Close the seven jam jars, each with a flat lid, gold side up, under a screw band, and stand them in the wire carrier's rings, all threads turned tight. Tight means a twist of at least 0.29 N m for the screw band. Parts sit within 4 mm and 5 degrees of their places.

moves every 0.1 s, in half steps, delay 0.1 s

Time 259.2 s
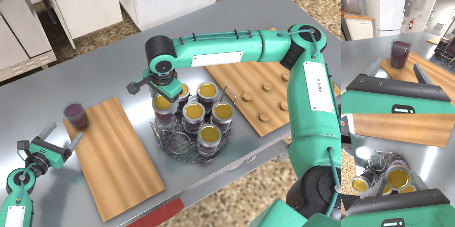C559 R491688373500600500427500569073e583640386 L411707363535524590593500464093e407690221

R499538496e496510501
R501536496e500510500
R501528498502502501500e500512500
R501522498e494506500
R501512496500500500500
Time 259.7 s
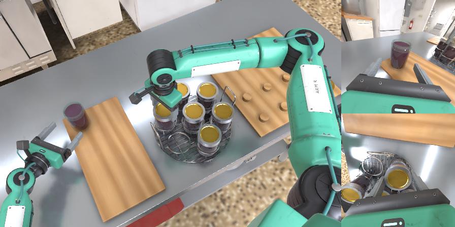C559 R491699373500600500428500569073e584643386 L411707363535524591593500464093e407690221

R501504498500500500511
R501502496
hold
hold
R501494498
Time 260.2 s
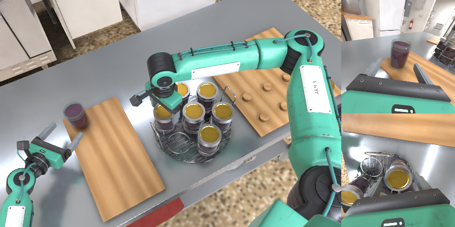C559 R491701373500600500428500569084e584644386 L411707363535524590593500464093e407690221

R501474498
R505452497
R534446504
R567454514
R592468522
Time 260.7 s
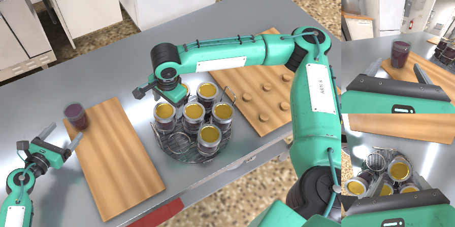C559 R496692375500600500428500569084e587642385 L411707363535524590593500464093e407690221

R604480523
R608488524
R604492523500502500500
R606492524
R606492524
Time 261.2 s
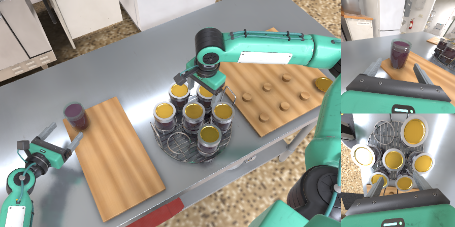C559 R524688382499600500428499570084e614640377 L411707363535524590593500464093e407690221

R606492524
R605494526
R603494525
R606496524500502500500
R606496524e562500435
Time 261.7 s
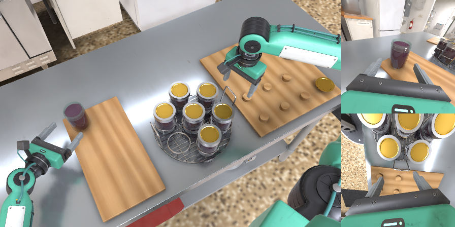C559 R552687390499600500428500570084e639637360 L411707363535524590593500464093e407690221

R606498524e555504437
R605504526e545504441
R605512526
R606520524501502498500
R602522523
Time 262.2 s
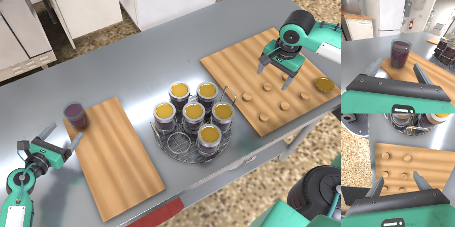C559 R581688398499600500429500570084e654637341 L411707363535524590593500464093e407690221

R601526525
R601530525e520500460
R601532525500502500500e517502465
R597534523e513500472
R599536524e511500476
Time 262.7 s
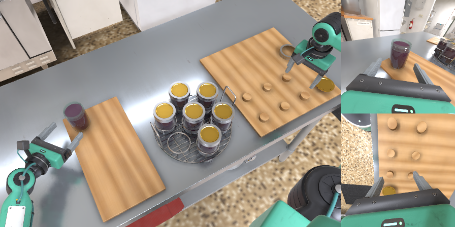C559 R609697405500600499430500571084e661636328 L411707363535524590593500464093e407690221

R599536524e508504481
R597534523
R590532521502502499500
R570524517
R551516509
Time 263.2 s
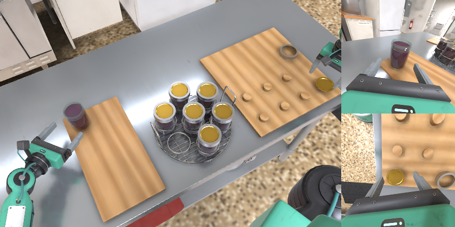C559 R634707412500600500430500572084e663637324 L411707363535524591593500464093e407690221

R526506504
hold
hold
hold
hold
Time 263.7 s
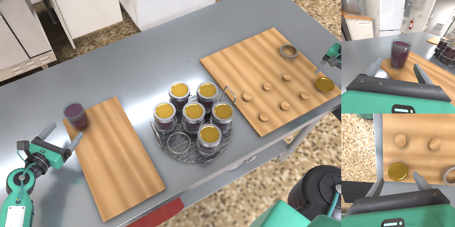C559 R639708413500600500430500572084e663637324 L411707363535524591593500464093e407690221

hold
L507500511
R501500498 L513502527
R499510498 L519504539
R499522496 L521506546
R499530496 L523508547
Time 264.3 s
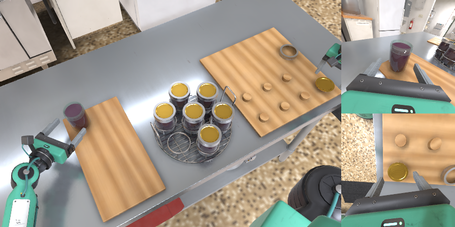C559 R639710413500600500430500572084e663637324 L414708368535524590593500464093e410691227

R499530496 L521506542
R499524496e498510508 L515504532
R499516496 L510502522
R499506498 L505500510
hold
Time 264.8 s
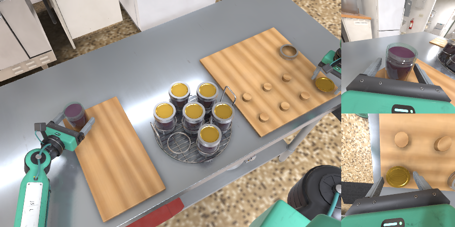C559 R639717413500600500430500572084e663638325 L418710379535524590593500464093e415691238

hold
R501498496500500500470 L499498498500500500460
L499498498500500500460
L501496498500500500460
L501496496
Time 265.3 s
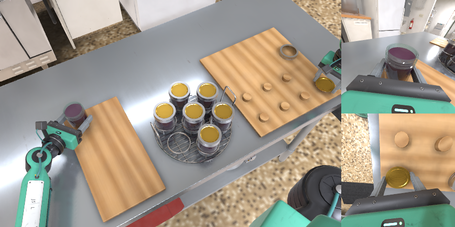C559 R639718413500600500430500572066e663638325 L418710380535524590593500464065e416691239

R499492498
R499472498
R493452496
R463442491
R429442487e498500508
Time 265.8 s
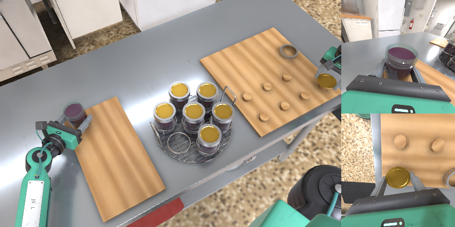C559 R637711413500600500430500572066e663637324 L418710380535524590593500464066e415691238

R408448485
R402452485
R403456483
R400456484
R400458484499502502500e478504544
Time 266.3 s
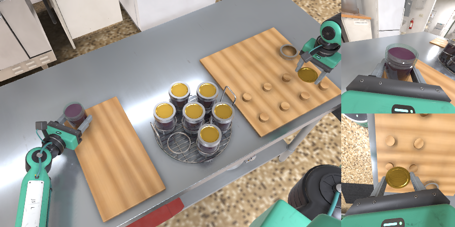C559 R612698409500600501430500572066e661636328 L418710380535524590593500464066e416690238

R400462484e475508549
R398464484e468506557
R398468484498500499500e465500558
R395472483e460500563
R395476483e455506566
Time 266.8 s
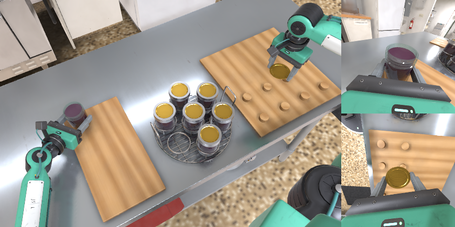C559 R584689405500600500431500573066e655637340 L418710380535524590593500464066e416690238

R392478484
R394484484
R395488483500502500500
R393492482
R390494483
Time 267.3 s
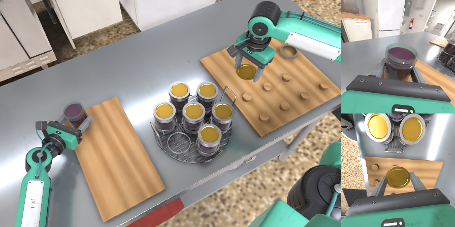C559 R555685401500600499432501573066e641638358 L418710380535524590593500464066e415690238

R392496484
R395496483
R395496483e412502557
R392496484e406500553
R392498484502502501500e402500547
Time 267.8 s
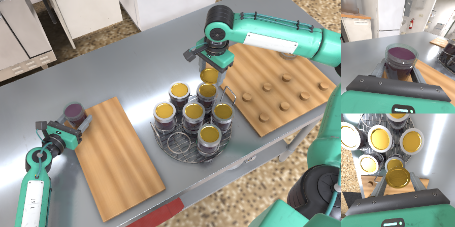C559 R525685397500600499432501573066e618639374 L418710380535524590593500464066e415690238

R393498482e399500542
R393496482e397500536
R392498484e395500531
R394498484
R392498484
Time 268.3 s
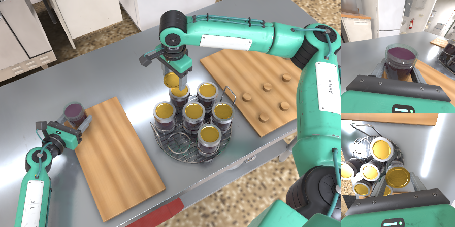C559 R496685393500600500433501574066e592639385 L418710380535524590593500464066e415690238

R393498482
R393500482501502502500
R395500483
R394502484e389496493
R392502484500500500500
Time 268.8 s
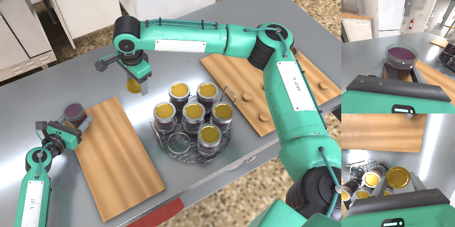C559 R466686389500600500433500574066e563639387 L418710380535524590593500464066e415690238

R390500483
R394502484
R396502485
R402502485501502502500
R422500487
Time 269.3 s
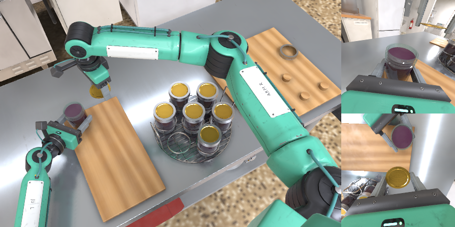C559 R437687385501600499433501575066e533639380 L418710380535524590593500464066e415690238

R449500491
R474498496e465496483
Re486494490
hold
hold
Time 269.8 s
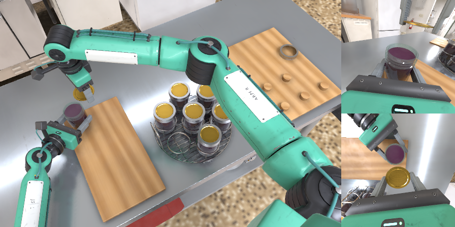C559 R427688384500600500434500575066e521638374 L418710380535524590593500464066e415690238

R490500486
R478506477
R466512467
R459516462
R464526466
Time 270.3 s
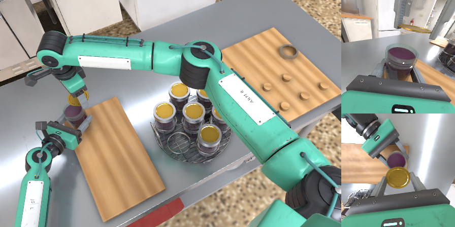C559 R422690379500600499434500575066e517639372 L418710380535524590593500464066e415690238

R473532473
R486532483
R494524492
R501514498
R502506499500500500519
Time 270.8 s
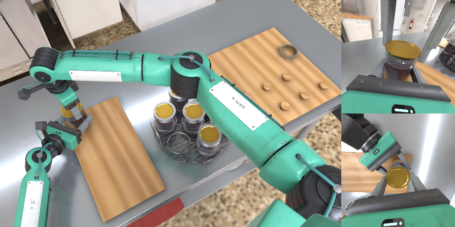C559 R416698374500600500434500575066e510643367 L418710380535524590593500464066e415690238

hold
hold
hold
R503492497
R503472497500496500500
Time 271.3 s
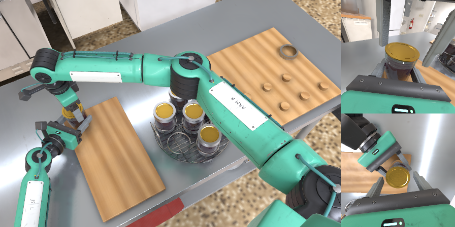C559 R416698374500600500434500575085e510643367 L418710380535524590593500464066e415690238

R508454500500492500500e498472499
R540452514502486501500
R577464528502478501500
R600476537500470500500
R605484538498466499500
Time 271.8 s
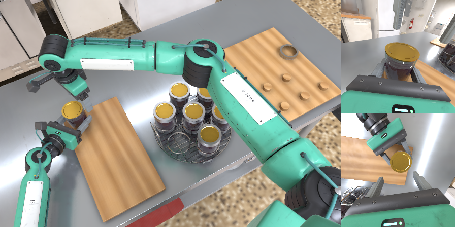C559 R427689379500600501424499565085e519638373 L418710380535524590593500464066e415690238

R603490538498462499500
R605492538500460500500e593500537
R605492538501462498500e594496529
R603492538501462498500e592498522
R603494538500460500500e591502517
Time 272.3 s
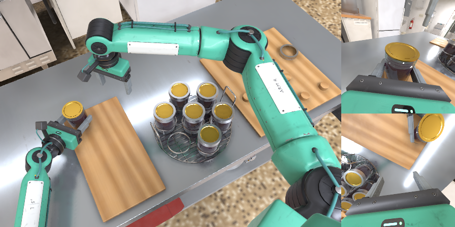C559 R455687390500600500406499535085e546638384 L418710380535524590593500464066e415690238

R603494538500462500500e591502511
R603494538501462498500e590502507
R602494537501462498500e585502501
R602496537498462499500e584502498
R602496537498462499500e581502493
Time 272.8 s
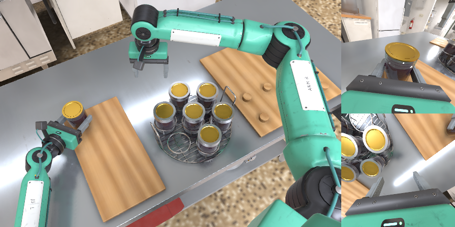C559 R483686402499600500400499499085e573638387 L418710380535524590593500464066e415690238

R602498537501462498500e581500489
R602498537502462499500
R602498537500462500500
R602498537500462500500
R602498537500462500500
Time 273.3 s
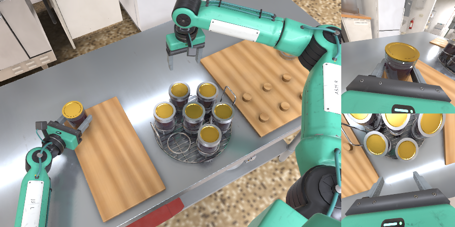C559 R510686413500600500407499464085e597639383 L418710380535524590593500464066e415690238

R602496537500462500500
R603498538501462498500
R602500537502462499500
R602502537502462501500
R600504537500462500500
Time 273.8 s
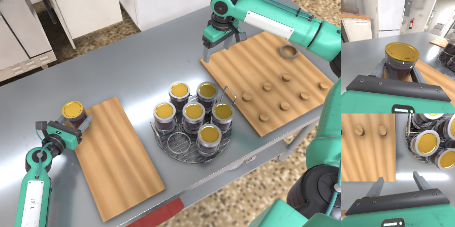C559 R538686424500600500426500433085e616639376 L418710380535524590593500464066e415690238

R600508537500462500500
R600512537502462501500
R600518537502462499500
R598522536502462499500
R600526537502460499500
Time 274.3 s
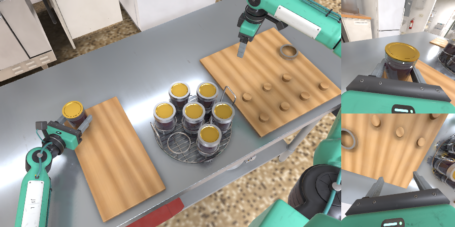C559 R565690436500600500454500411085e629639368 L418710380535524590593500464066e415690238

R598530536502462501500
R594534535500462500500
R594536535502462499500
R593538537502462499500
R596538535502464501500
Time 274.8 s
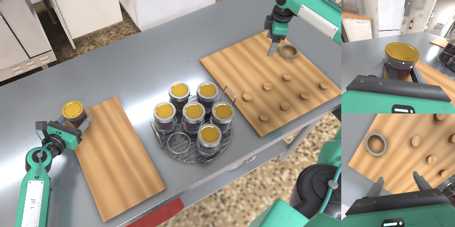C559 R591700446500600500489500401085e635638363 L418710380535524590593500464066e415690238

R592536534502468501500
R586534533502474499500
R568526525502482499500
R545518516502490499500
R523508507
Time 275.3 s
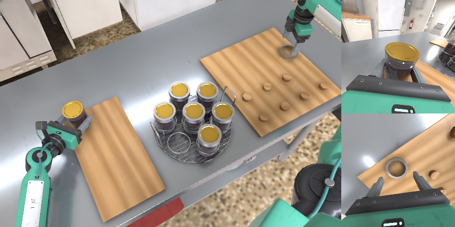C559 R613709455500600500512500401085e634639364 L418710380535524590593500464066e415690238

R506500500500498500500
hold
hold
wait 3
R499494496
hold
